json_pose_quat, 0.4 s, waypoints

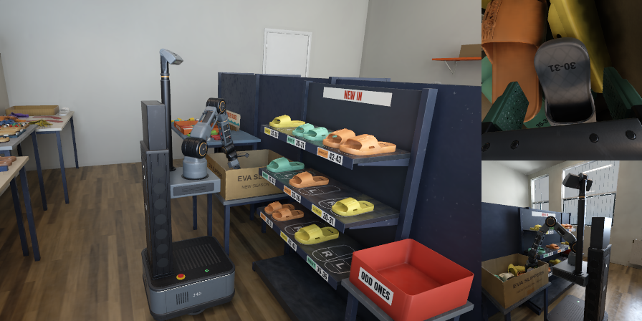R 434 216 700, 38 -17 -91, -32 -95 4, 94. Base. Camera -403 -1671 1375, 39 88 -27, 92 -40 3
{"arm": {"position": [0.434, 0.216, 0.700], "rotation": [0.052, 0.965, -0.155, 0.206], "gripper": 0.094}, "base": [0.000, 0.000, 0.000]}

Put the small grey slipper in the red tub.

{"arm": {"position": [0.454, 0.207, 0.654], "rotation": [0.061, 0.967, -0.152, 0.193]}}
